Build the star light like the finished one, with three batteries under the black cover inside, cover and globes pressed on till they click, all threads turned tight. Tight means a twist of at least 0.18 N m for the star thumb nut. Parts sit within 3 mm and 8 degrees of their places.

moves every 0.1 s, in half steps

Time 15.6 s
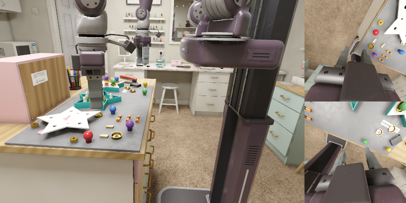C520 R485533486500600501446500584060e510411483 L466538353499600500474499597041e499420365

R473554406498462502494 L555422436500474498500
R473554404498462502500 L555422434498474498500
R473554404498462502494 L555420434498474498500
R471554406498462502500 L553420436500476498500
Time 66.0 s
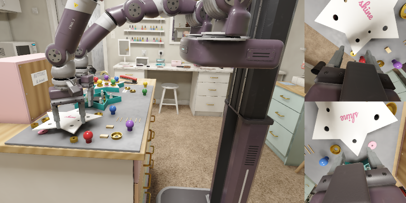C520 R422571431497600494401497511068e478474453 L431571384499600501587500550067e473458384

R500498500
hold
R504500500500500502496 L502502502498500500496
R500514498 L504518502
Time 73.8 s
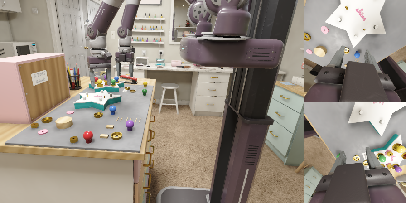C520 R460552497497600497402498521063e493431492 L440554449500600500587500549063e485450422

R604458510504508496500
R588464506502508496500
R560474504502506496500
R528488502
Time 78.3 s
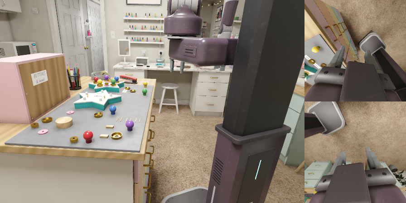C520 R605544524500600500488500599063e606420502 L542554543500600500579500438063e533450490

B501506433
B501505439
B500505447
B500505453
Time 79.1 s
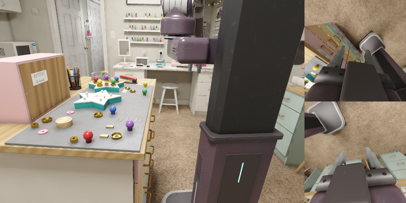C520 R626544513500600500512500599063e623420490 L569554546500600500561500421063e550450498

hold
hold
hold
hold
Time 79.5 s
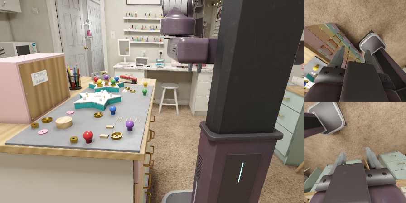C520 R626544513500600500512500599063e623420490 L569554546500600500562500421063e550450498

L473500480
L447504462500500500497
L424504448
L412504439
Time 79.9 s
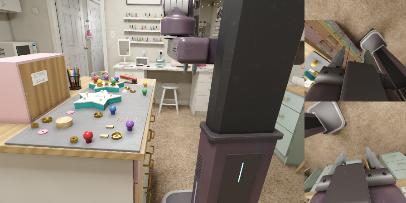C520 R626544513500600500512500599063e623420490 L558555538500600501562500421060e545445496

L406506435
L406508435
L408508437
L406508435500500502497
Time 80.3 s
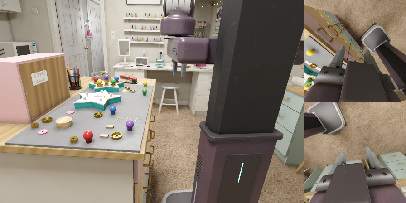C520 R626544513500600500512500599063e623420490 L538557525500600500562500421060e534438493

L406506435
L406506435
L406508435
L406508435
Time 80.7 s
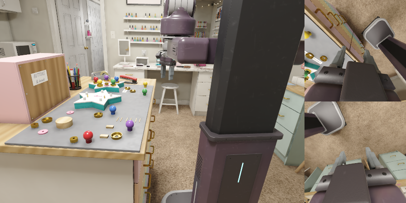C520 R626544513500600500512500599063e623420490 L519558511500600501561500421057e521435490

L406508437
L406508435500500502497
L408508435
Re500500502 L406506435e423506462
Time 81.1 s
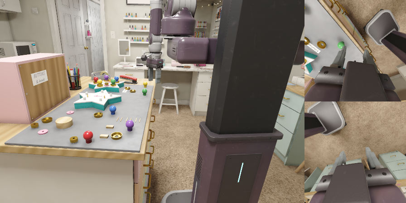C520 R626544513500600500512500599063e623420490 L500560498500600501561501421054e506434486

Re500500504 L406506437e428510447
Re500500504 L406506437e428510441
L404506435
L406506437500500500497
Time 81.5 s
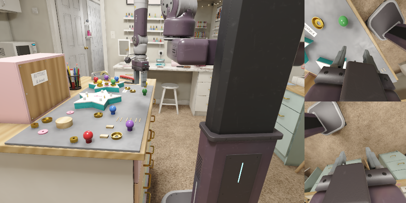C520 R626544513500600500512500599063e623420491 L480562484500600500561500421054e490436476

L406508437
L406508437500500500497
L407508433
L405508433
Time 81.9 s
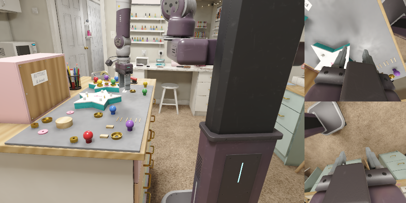C520 R625544513500600500512500599063e623420491 L461564471501600501561500421050e475438464

L407508433
L407508433498500502497
L407508433
L406506435
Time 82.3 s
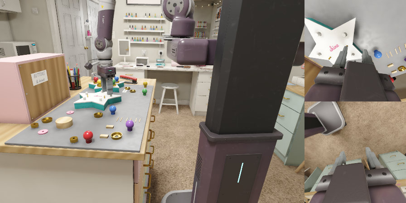C520 R625544513500600500512500599063e623420491 L442566458501600500561500421047e464442452

L404506435
L406506435
L407508433500500502500
L408510435500500502497
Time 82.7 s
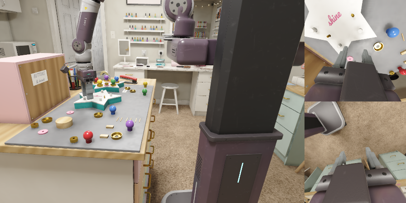C520 R625544513500600500512500599063e623420491 L422568444501600501561500421047e455448440

L414526440
L422540444
L445550460
L466550475
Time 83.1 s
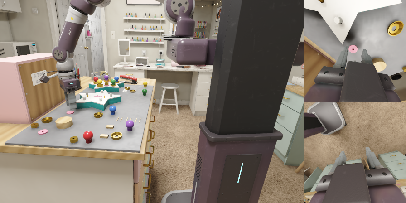C520 R625543513500600500512500599063e623420491 L409576435501600501562500421044e449462433

L485532489
hold
hold
hold
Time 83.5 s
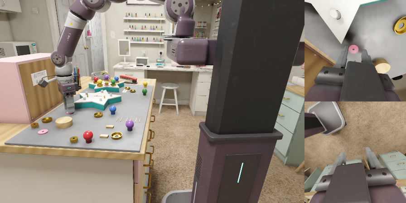C520 R625544513500600500512500599063e623420491 L407580433500600500562500421044e448466432

hold
hold
L502498500
L502498502
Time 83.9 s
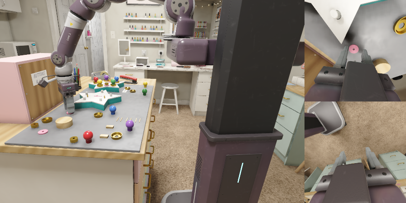C520 R625543513500600500512500599063e623420491 L407580433500600500562500421044e448466432

hold
L502498500
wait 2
L500508502
L498518504
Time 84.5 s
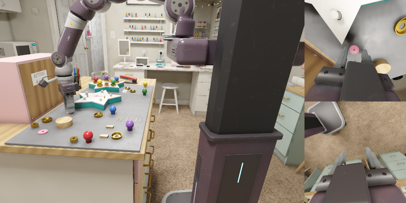C520 R625544513500600500512500599063e623420491 L407581434500600500562500421044e447467432

Re500500502 L498516504e508526503
L498506502
L502500500
hold
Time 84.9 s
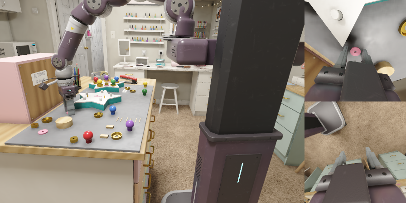C520 R625544513500600500512500599063e623420491 L406583435500600500562500421044e448471433

L502498498500500502480
hold
L502498498500500500500
hold
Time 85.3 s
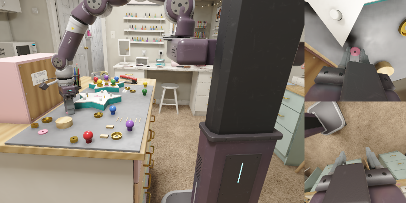C520 R625544513500600500512500599063e623420491 L406583434500600500561500421030e448471433

hold
L502498500500500500493
hold
L502498500500500500504
hold
L502498498500500500504
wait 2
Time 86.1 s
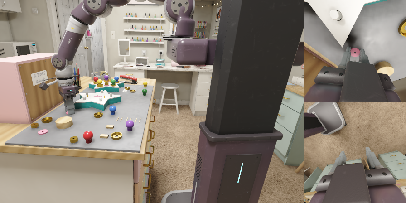C520 R625544513500600500512500599063e623420491 L406583434500600500561500421029e448471433

hold
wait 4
L504474500500496500500
L506450504500490500500
L509446515500480500500
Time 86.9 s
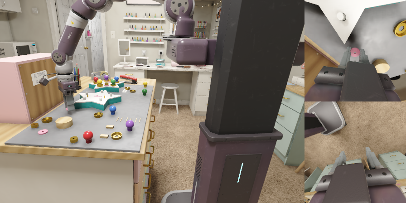C520 R625543513500600500512500599063e623420491 L407577435500600500566500424029e449466433

L510454525502468500500
L515462539502462498500
L518470549500462498500
L520478556500462500500
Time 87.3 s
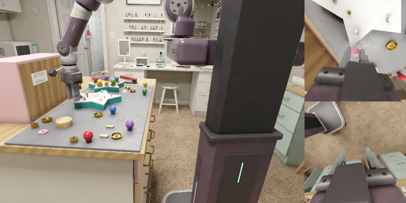C520 R625543513500600500512500599063e623420491 L410570444500600500583500445029e451458438

L522484556500462500500
L522490558500462500500
L522496558502462498500
L520498556502462498500
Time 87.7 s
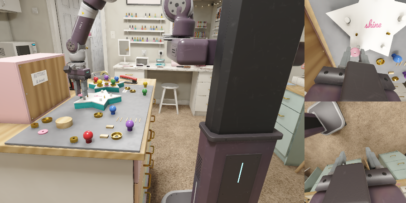C520 R625544513500600500512500599063e623420491 L413569455500600500594500467029e454455446

L520498554500462500500
L519498545500468500500
L514498533502478500500
L509498517502488500500
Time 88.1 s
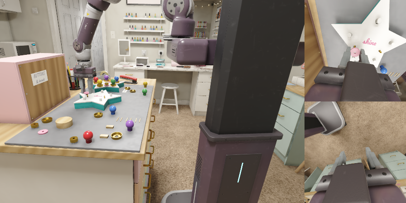C520 R625544513500600500512500599063e623420491 L416569465500600500599500490029e455455452

hold
hold
hold
L498500504
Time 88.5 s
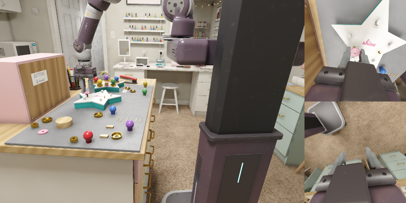C520 R625544513500600500512500599063e623420491 L417569466500600500600500491029e456455452

L496502506
L498504504
L500504500
L502506498
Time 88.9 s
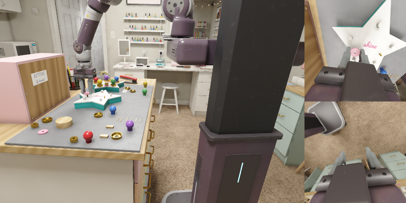C520 R625544513500600500512500599063e623420491 L416570467500600500600500491029e455457453

L502508496
L502512498
L502514498
L502518498
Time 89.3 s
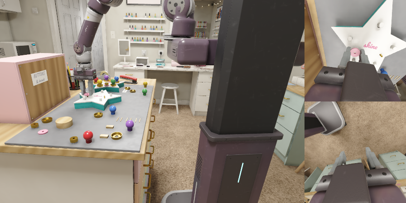C520 R626544513500600500512500599063e623420491 L416572467499600500600501491029e455458453

L502522498
hold
L502516498498500498510
L502504496498500498508
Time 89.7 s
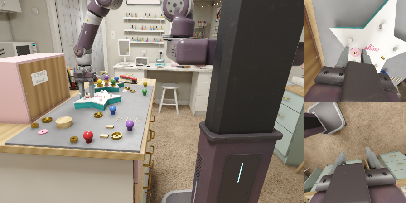C520 R625544513500600500512500599063e623420491 L415574467500600500600500491038e454461453

L504498496500500500500
hold
hold
hold
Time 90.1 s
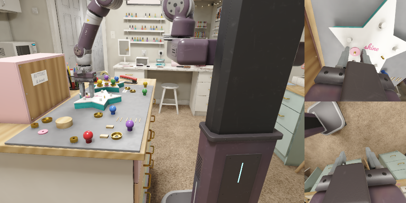C520 R625544513500600500512500599063e623420491 L416574467500600500600500491037e454461453

hold
hold
hold
L501470492
L498446478
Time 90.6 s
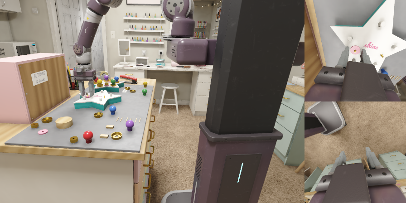C520 R625544513500600500512500599063e623420491 L415571466500600500600500491037e455459453

L492456441
L487484405
L482500386
L480506388500500500503
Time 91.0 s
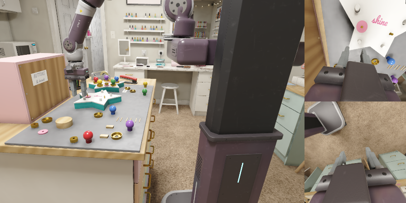C520 R625543513500600500512500599063e623420491 L412568446500600500600500491037e453454442

L480510386
L482512388
L484512387
L482512386
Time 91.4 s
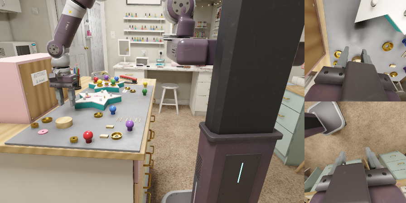C520 R625544513500600500512500599063e623420491 L408570423501600501600500491040e451457427

L482514386
L482516386498500502503
L482516388
L482516394
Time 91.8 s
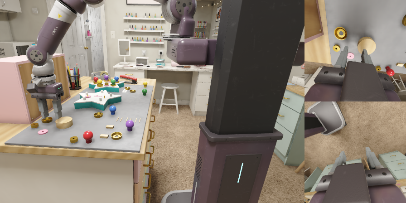C520 R625543513500600500512500599063e623420491 L405574402500600501600500491043e450465413

L486524417
L492532445
L496524474
hold
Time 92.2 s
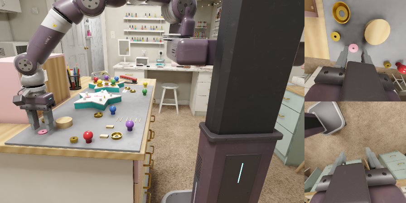C520 R625543512500600500512500599063e623420491 L402579389500600500600500491043e450474405

L502500500
hold
L502498500
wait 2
L500498502
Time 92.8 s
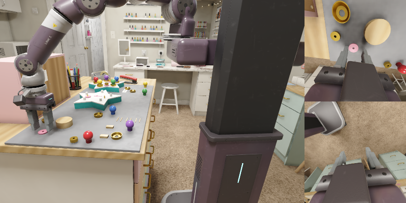C520 R625543513500600500512500599063e623420491 L403579389500600500600500491043e450474405

hold
hold
hold
L498510502
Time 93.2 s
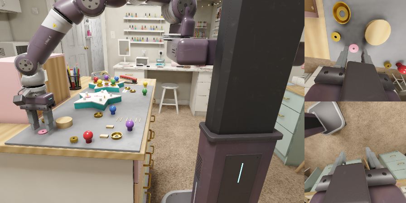C520 R625543513500600500512500599063e623420491 L402580390500600500600500491043e450474406

L494520506
L494518506
L496508502
hold
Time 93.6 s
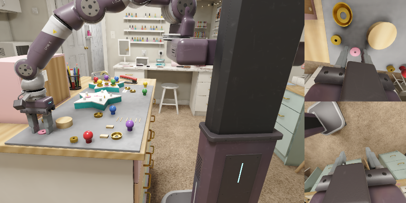C520 R625543513500600500512500599063e623420491 L401583390500600500600500491043e449478406

L502498500
L502498500500500500481
hold
hold
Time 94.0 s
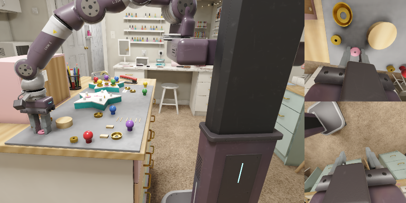C520 R625543513500600500512500599063e623420491 L401583390500600500600500491030e449479406

hold
hold
L502498500500500500493
hold
L502498500500500500504
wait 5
L506472504
L511450515
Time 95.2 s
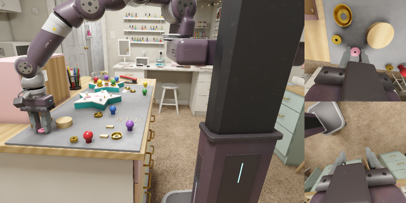C520 R625543513500600500512500599063e623420491 L401580391500600500600500491030e449477406

L523448544
L539462571
L546474586
L547482592
